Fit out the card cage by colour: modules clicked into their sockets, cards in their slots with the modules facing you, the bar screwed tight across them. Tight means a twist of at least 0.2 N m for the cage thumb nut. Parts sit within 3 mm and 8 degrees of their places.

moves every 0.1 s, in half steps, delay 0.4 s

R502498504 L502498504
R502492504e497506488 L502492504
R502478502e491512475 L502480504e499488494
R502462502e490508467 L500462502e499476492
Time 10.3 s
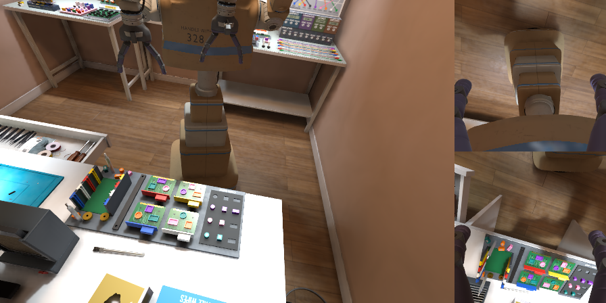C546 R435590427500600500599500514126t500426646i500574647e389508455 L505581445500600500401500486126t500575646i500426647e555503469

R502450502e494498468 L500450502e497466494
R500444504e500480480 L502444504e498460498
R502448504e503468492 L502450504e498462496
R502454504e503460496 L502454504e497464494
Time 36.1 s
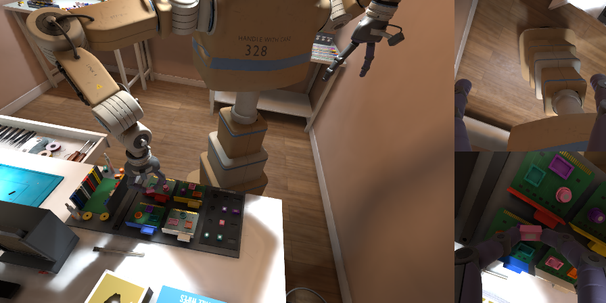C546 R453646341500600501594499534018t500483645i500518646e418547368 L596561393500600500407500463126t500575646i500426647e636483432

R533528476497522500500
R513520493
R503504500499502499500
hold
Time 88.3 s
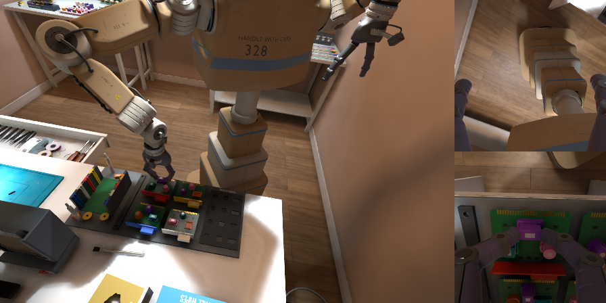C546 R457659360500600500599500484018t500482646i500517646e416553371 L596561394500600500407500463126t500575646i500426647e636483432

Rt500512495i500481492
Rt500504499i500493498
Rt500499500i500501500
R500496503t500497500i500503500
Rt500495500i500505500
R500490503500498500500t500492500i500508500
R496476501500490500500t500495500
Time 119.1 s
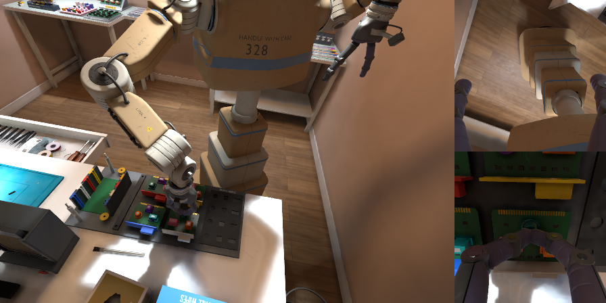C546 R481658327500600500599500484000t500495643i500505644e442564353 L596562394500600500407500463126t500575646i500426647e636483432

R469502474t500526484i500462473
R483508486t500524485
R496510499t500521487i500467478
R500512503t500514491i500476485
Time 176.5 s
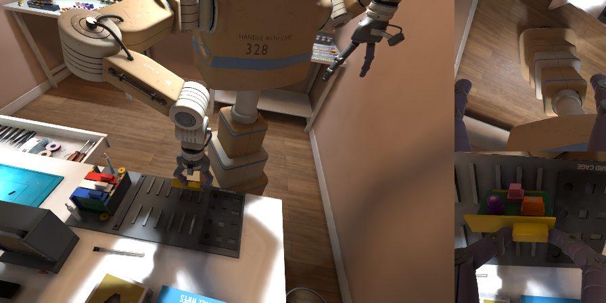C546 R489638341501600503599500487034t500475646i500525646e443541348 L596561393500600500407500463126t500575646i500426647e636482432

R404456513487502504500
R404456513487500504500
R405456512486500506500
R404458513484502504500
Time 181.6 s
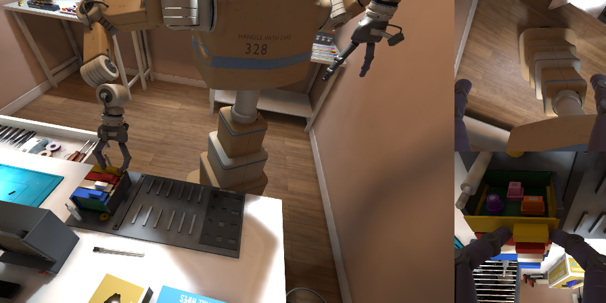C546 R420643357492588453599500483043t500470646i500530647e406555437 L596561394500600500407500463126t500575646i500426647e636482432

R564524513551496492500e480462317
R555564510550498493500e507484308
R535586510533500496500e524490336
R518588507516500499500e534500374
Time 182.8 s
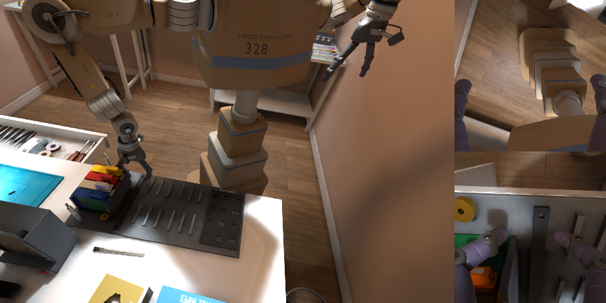C546 R434663363499600490599500485047t500468646i500532647e408544381 L596561394500600500407500463126t500575646i500426647e637482432

R484490504
R499484501500498500500
R520474503500492500500
R534466506500486500500
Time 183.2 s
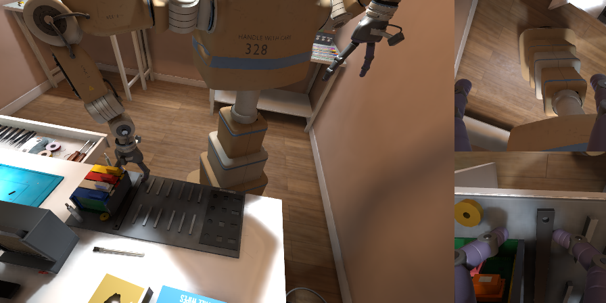C546 R431664363499600490599500485048t500468646i500532647e408545382 L596561394500600500407500463126t500575646i500426647e636482432

R525474506500488500500
hold
hold
R501498501
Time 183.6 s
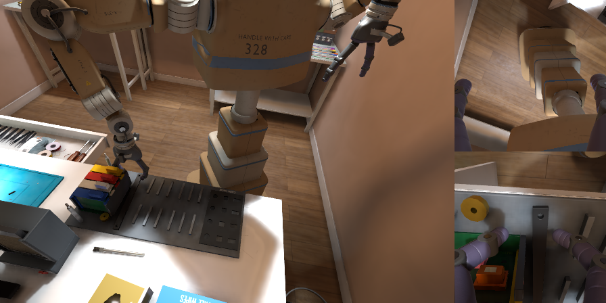C546 R431662363499600490599500487048t500468646i500532647e407543385 L596561393500600500407500463126t500575646i500426647e636482432

hold
Rt500494503i500506502
Rt500481504i500519503
Rt500469503i500533502
Rt500466498i500535498
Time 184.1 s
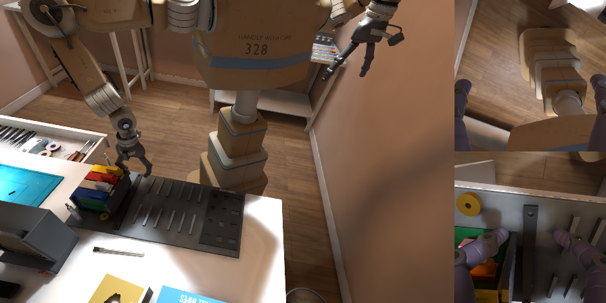C546 R434659364500600490600500492048t500468646i500532647e406543386 L596561393500600500407500463126t500575646i500426647e636482432

hold
Rt500488497i500512497
hold
Rt500498499
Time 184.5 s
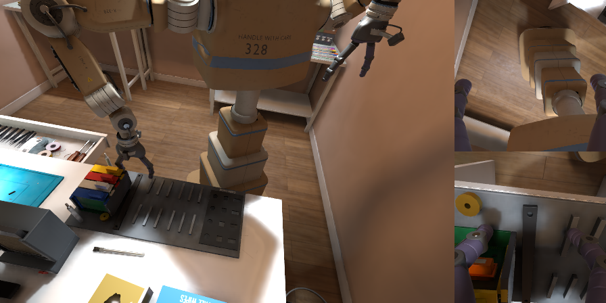C546 R434659364500600490600500492097t500443650i500556650e406543386 L596561394500600500407500463126t500575646i500426647e636482432

Rt500505500i500495500
Rt500512500i500488500
Rt500512500
Rt500510499i500490499
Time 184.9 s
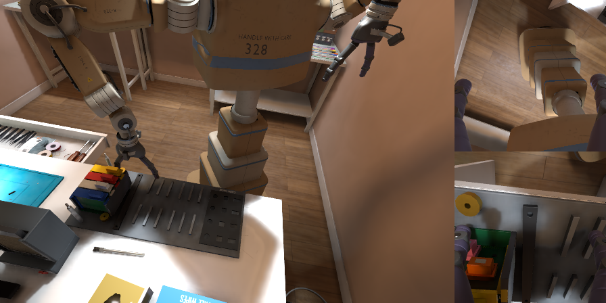C546 R434659364500600490600500492126t500426647i500573647e406543386 L596561394500600500407500463126t500575646i500426647e636482432

Rt500506499i500490499
Rt500505500i500489500
Rt500505500i500488500
Rt500507500i500488497
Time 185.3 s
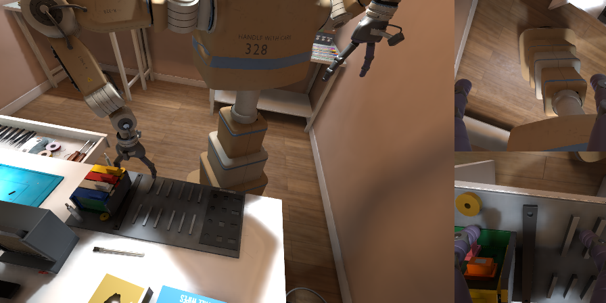C546 R434659364500600490600500492108t500438647i500562647e406543386 L596561394500600500407500463126t500575646i500426647e636482432

Rt500508500i500488494
Rt500508500i500487487
Rt500508499i500488487
Rt500508495i500489490
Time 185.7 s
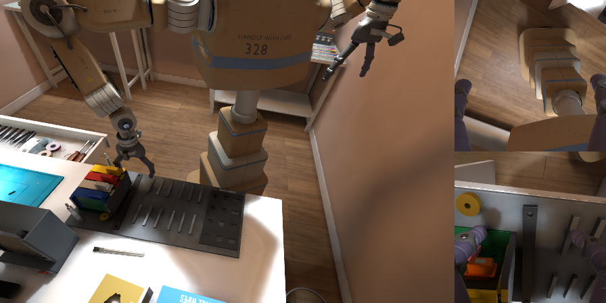C546 R434659364500600490600500492091t500444646i500551647e406543386 L596561394500600500407500463126t500575646i500426647e636482432

Rt500508492i500490496
Rt500509489i500491499
Rt500511489i500495500
Rt500509492i500495500
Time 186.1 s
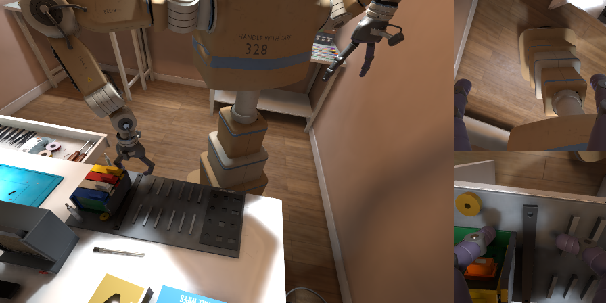C546 R434659364500600490600500492063t500454646i500533635e406543386 L596561394500600500407500463126t500575646i500426647e636482432

Rt500507496
Rt500505499
Rt500505500
Rt500504500
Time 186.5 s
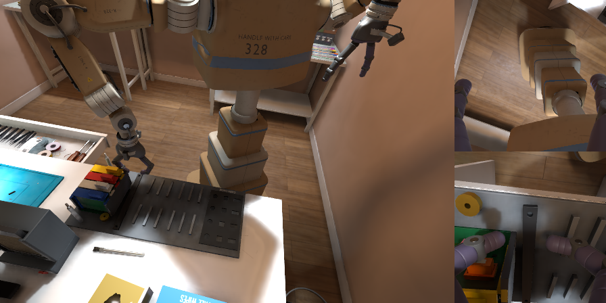C546 R434659364500600490600500492038t500468633i500523631e406543386 L596561394500600500407500463126t500575646i500426647e636482432

R501498501t500505498i500496498
R500502500t500504500i500500499
R500508497t500502499i500496498
R500510497t500501501i500502501
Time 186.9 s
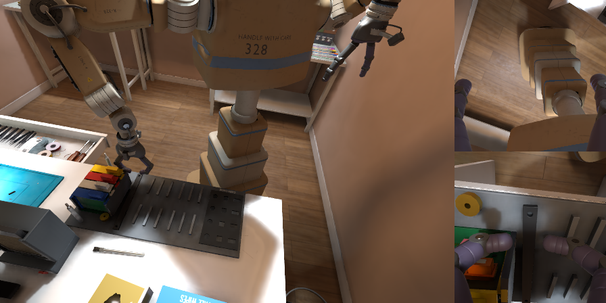C546 R434659364500600490600500492029t500475631i500520631e406543386 L596561394500600500407500463126t500575646i500426647e636482432

R500510497499502501500
hold
R501500501
hold
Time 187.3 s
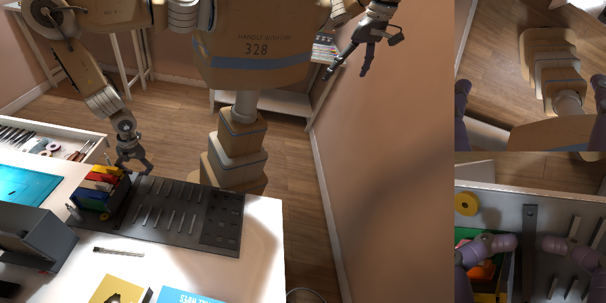C546 R434660363500600490600500492022t500479630i500518629e407543385 L596561394500600500407500463126t500575646i500426647e636482432

hold
R500510500499498499500
R500522497
R499526499
R500522500e511518486
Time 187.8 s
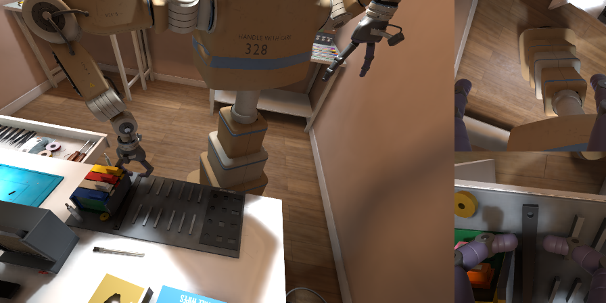C546 R434662363499599490600500491024t500479630i500520631e407544383 L596561394500600500407500463126t500575646i500426647e636482432

R501516504e506516494
R501512504e504512496
R501508501e504510496
hold
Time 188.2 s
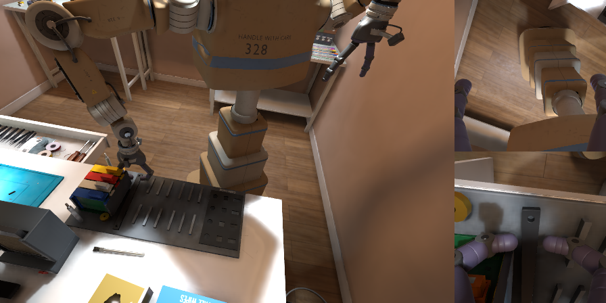C546 R434667362500599490600499492024t500479630i500520631e409546380 L596561393500600500407500463126t500575646i500426647e636482432

R500500503
hold
Rt500499500
hold
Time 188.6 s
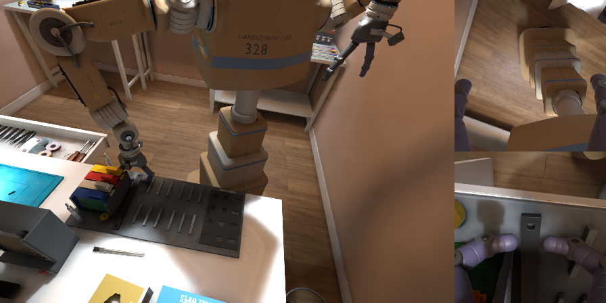C546 R434669362500599489600500492024t500480630i500520630e410549379 L596561394500600500407500463126t500575646i500426647e636482432

Rt500504500i500495500
hold
R500498503
Rt500503500i500495500
hold
Rt500498500i500500501
Rt500506496i500488493
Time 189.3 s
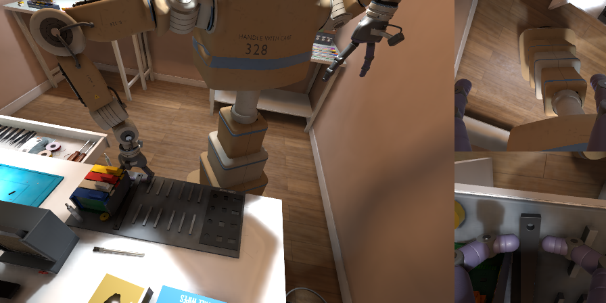C546 R434669362500599489600499492019t500482630i500518630e410549379 L596561394500600500407500463126t500575646i500426647e636482432

Rt500514491i500477484
Rt500520487i500471477
R501490501
R501480501t500520487i500470478
R501470501i500470477
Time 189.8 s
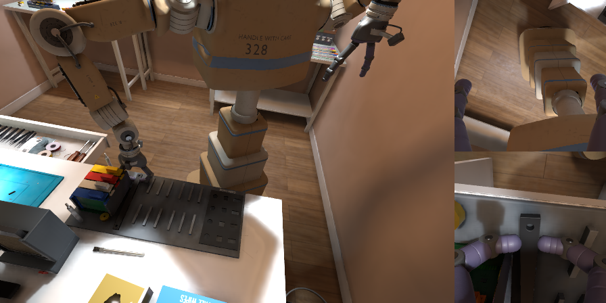C546 R434670362500599489600499492013t500484629i500514629e410549379 L596561394500600500407500463126t500575646i500426647e636482432

R500464503t500520486
R500474503
hold
R501496501
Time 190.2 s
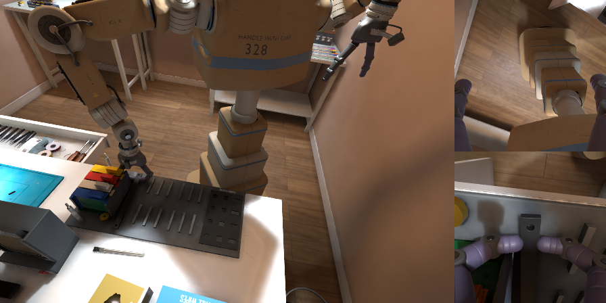C546 R434668362500599489600499492013t500485629i500514630e410548379 L596561393500600500407500463126t500575646i500426647e636482432

hold
R501492501
R501474501
R500454503
R497428503
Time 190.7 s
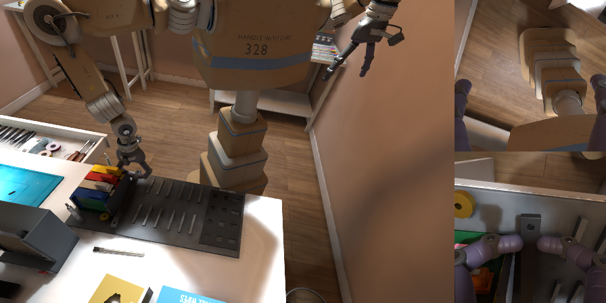C546 R434664362500599489600500492012t500485629i500514630e408545382 L596561394500600500407500463126t500575646i500426647e636482432

R493412504
R474406505500502500500
R453412509500504500500
R431428512500506500500
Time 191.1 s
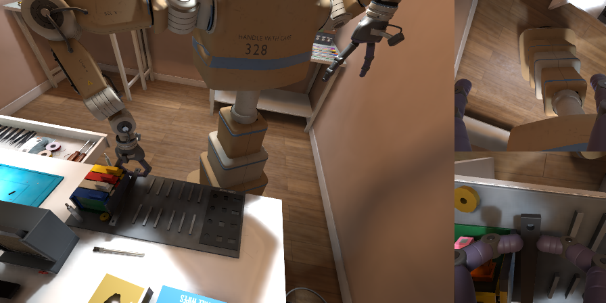C546 R434659362500599489600499492012t500485629i500514630e406542385 L596561393500600500407500463126t500575646i500426647e636482432

R416448515500508500500e492468572
R412474516500508500500e497482557
R419496515500508500500
R446516511
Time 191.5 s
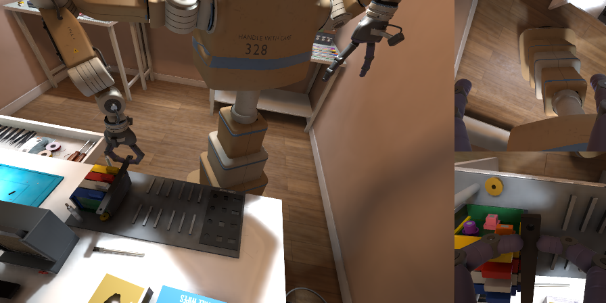C546 R429641363500599489600499491012t500485629i500514630e402533399 L596561394500600500407500463126t500575646i500426647e636482432

R477526505499502501500
R496518501
hold
hold
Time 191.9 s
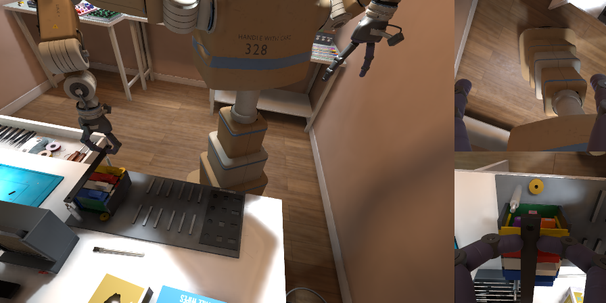C546 R411636365500599489599499486012t500485629i500514630e401528411 L596561394500600500407500463126t500575646i500426647e636482432

hold
R500502503
R500508503
R500510503
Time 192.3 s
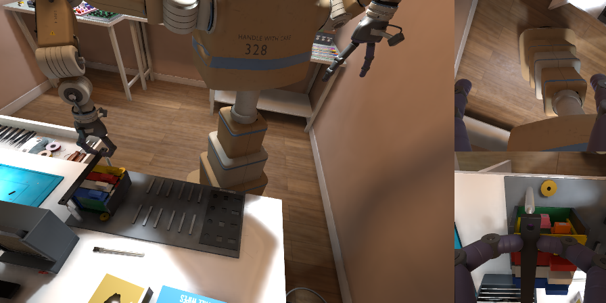C546 R408640366499599489599499485012t500485629i500514630e401529410 L596561393500600500407500463126t500575646i500426647e636482432

R500510503500500500500
R500512503
R501512501
R501514501
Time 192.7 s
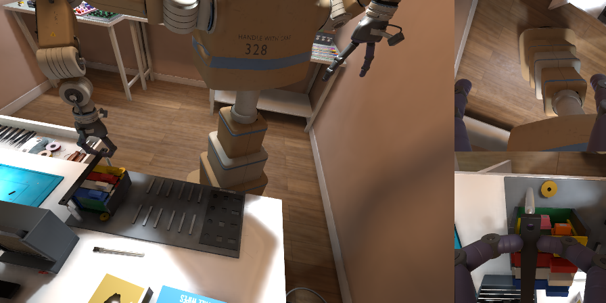C546 R408641366499599489599499485012t500485629i500514630e401529410 L596561394500600500407500463126t500575646i500426647e636482432

R500514503500500500500
R501514504
R503512503
R500506503
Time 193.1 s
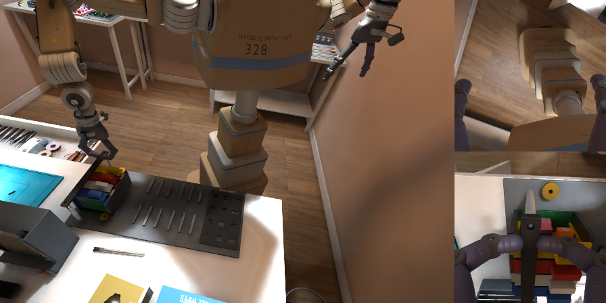C546 R408644366499599489599499485012t500485629i500514630e401531407 L596561394500600500407500463126t500575646i500426647e636482432

R500500503
hold
hold
Rt500511494i500482490
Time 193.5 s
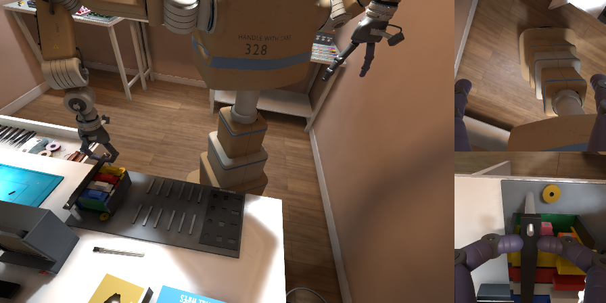C546 R408647366499599489599499485012t500485629i500514630e401532405 L596561394500600500407500463126t500575646i500426647e636482432

Rt500501500i500499500
R501496501t500498500i500502500
Rt500496500i500504500
R501496501t500490500i500510499
R501494504t500488501i500512500
R501492504t500493500i500508500
R500486503t500498500
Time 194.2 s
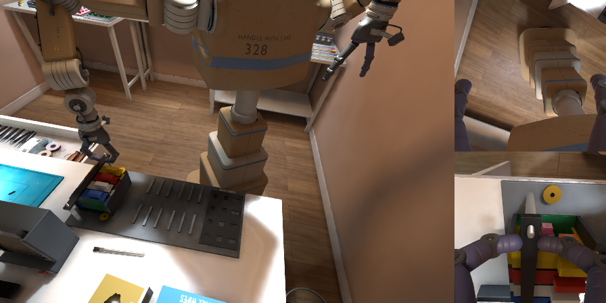C546 R408648366499599489599499485015t500484630i500515631e401532405 L596561394500600500407500463126t500575646i500426647e636482432

R501476501
R501464501
R501452501
R500446503e500484531
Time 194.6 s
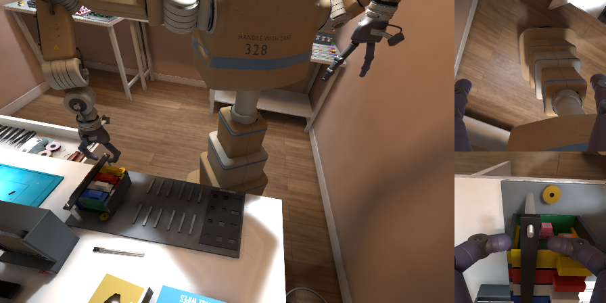C546 R408647366499599489599499485036t500473630i500525630e401532405 L596561394500600500407500463126t500575646i500426647e636482432

R501462504
hold
hold
R500498500
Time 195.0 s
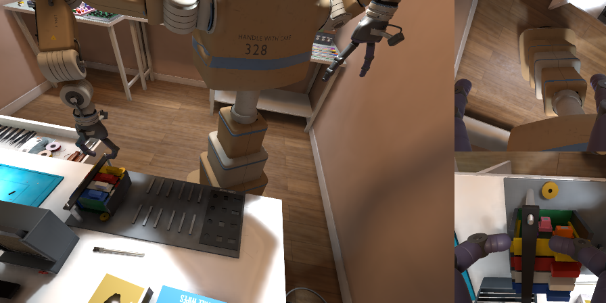C546 R408641366499599489599499485036t500473630i500526630e401529409 L596561394500600500407500463126t500575646i500426647e636482432

hold
Rt500495506i500506506
Rt500481514i500520514
Rt500466516i500537516
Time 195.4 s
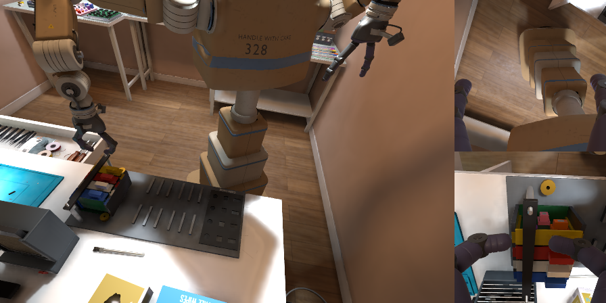C546 R408636366499599489599499485036t500473630i500526630e401528412 L596561394500600500407500463126t500575646i500426647e636482432

Rt500461510i500540510
Rt500472502
Rt500485499i500513499
Rt500495499
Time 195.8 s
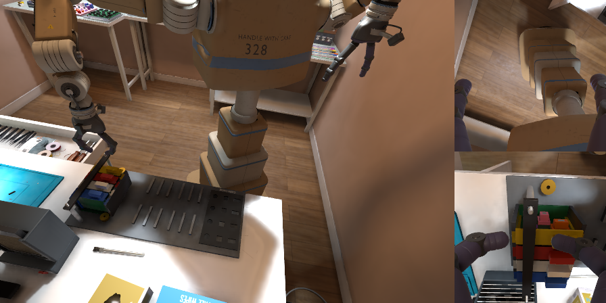C546 R408636366499599489599499485050t500466637i500533637e401528412 L596561394500600500407500463126t500575646i500426647e636482432

hold
Rt500505500i500495500
Rt500512500i500488500
Rt500511500
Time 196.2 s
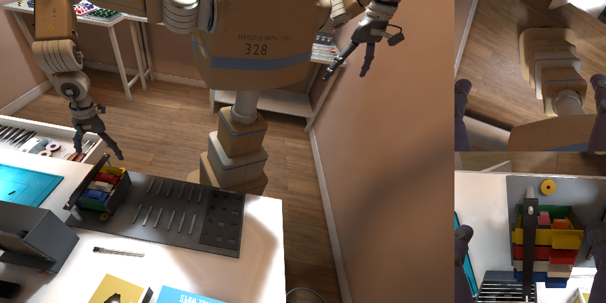C546 R408636366499599489599499485126t500428647i500572647e401528412 L596561394500600500407500463126t500575646i500426647e636482432

Rt500510499i500490499
Rt500507499i500490499
Rt500506500i500489500
Rt500505500i500488500
Rt500506500i500488500
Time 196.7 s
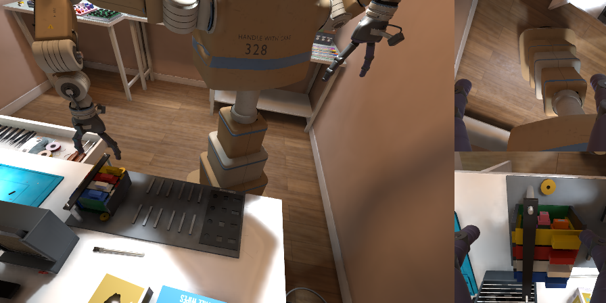C546 R408636366499599489599499485109t500437647i500562647e401528412 L596561394500600500407500463126t500575646i500426647e636482432

Rt500507500i500488500
Rt500508500i500488500
Rt500508500i500488500
Rt500508500i500488500
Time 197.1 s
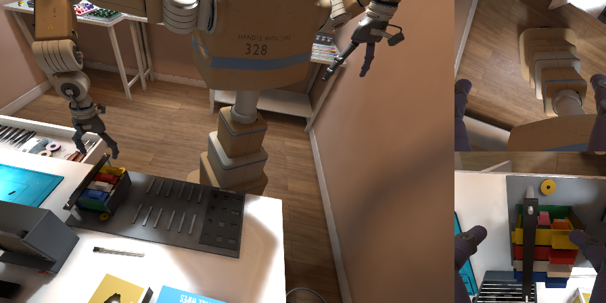C546 R408636366499599489599499485088t500445646i500549647e401528412 L596561394500600500407500463126t500575646i500426647e636482432

Rt500508500i500490500
Rt500509500i500495500
Rt500512500i500496500
Rt500512500i500498500
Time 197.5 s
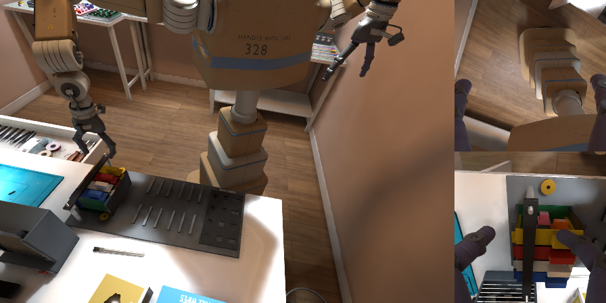C546 R408636366499599489599499485067t500453646i500537647e401528412 L596561394500600500407500463126t500575646i500426647e636482432

Rt500508498i500485496
Rt500504500i500499500
R503498503500504500500
R514498509504524499500
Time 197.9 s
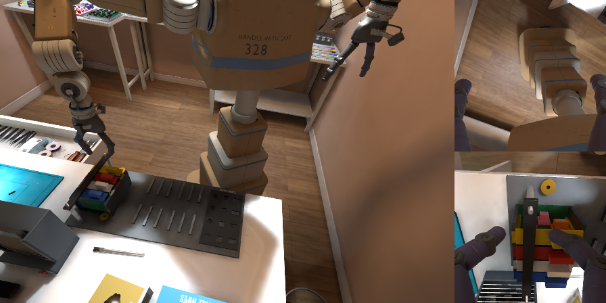C546 R408636366499599489599499485047t500465646i500528647e401528412 L596561394500600500407500463126t500575646i500426647e636482432

R525500514509546497500
R535524519511568497500
R538552522513574496500i500501500
R531572517510560496500
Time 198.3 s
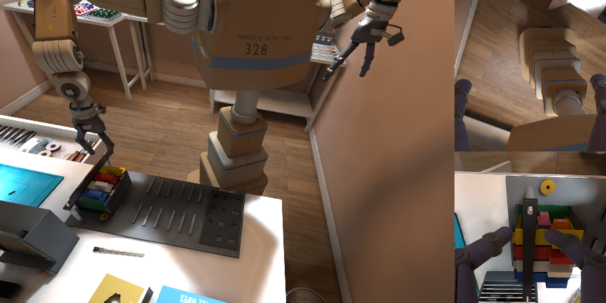C546 R408636366499599490598499482035t500473646i500524646e401528412 L596561394500600500407500463126t500575646i500426647e636482432

R523578512504540496500
R492500497499500501500t500500501i500502500
hold
Rt500499500
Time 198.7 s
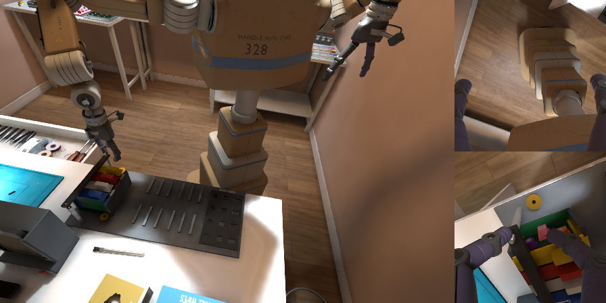C546 R414642369497600498580501440038t500472645i500526647e401531406 L596561394500600500407500463126t500575646i500426647e636482432

R500494497497500500500
hold
R501494499t500495500i500505500
R508492506491498503500t500494500
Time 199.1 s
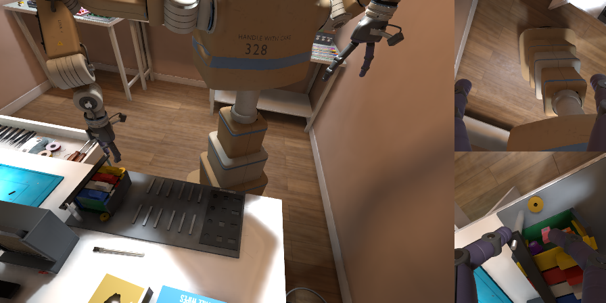C546 R414643370497600500578502438040t500472646i500528647e401532404 L596561394500600500407500463126t500575646i500426647e636482432

R517490514484498507500t500494500
R522498520484500507500t500497500
R524510519489500506500t500501500
R514530511493500504500
